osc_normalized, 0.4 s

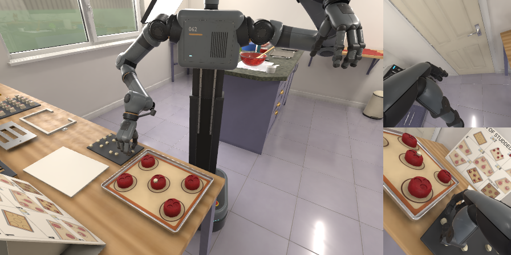R 434 -288 15, 0 1 -100, 99 -17 0, 9, tips 17 28 107, 26 64 109, 6 44 75, -13 40 66. L 440 358 445, 0 -2 -100, -97 -24 0, 96, tips 17 13 122, 29 -106 123, 6 -107 125, -18 -107 121. Base. Camera 1081 56 572, -84 -11 -53, -14 99 2

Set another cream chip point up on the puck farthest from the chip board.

[0.006, -0.002, -0.035, 0.000, 0.000, 0.000, 0.95, -0.001, 0.012, 0.000, -0.004, -0.040, 0.001, 0.000, 0.000, 0.000, 0.000, 0.000, 0.000, 0.000, 0.000, 0.000, 0.000, 0.000, 0.000, -1.00, 0.000, 0.000, 0.000, 0.000, 0.000, 0.000, 0.000, 0.000, 0.000, 0.000, 0.000, 0.000, 0.000, 0.000, 0.000]
